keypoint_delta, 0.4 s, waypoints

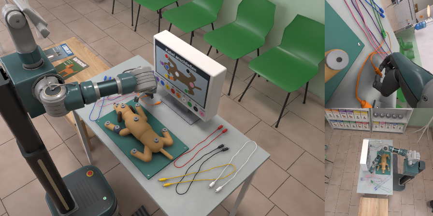R -70 1196 1197, 31 92 23, -60 0 80, 3, tips 19 34 106, 18 58 107, 6 45 63, -10 43 56, -22 42 50. Base. Camera 1209, 0 74 67, 100 0 0

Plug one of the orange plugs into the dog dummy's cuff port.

R515504499484500522483500509t501506497i501495498m500500500r500500500l500500500
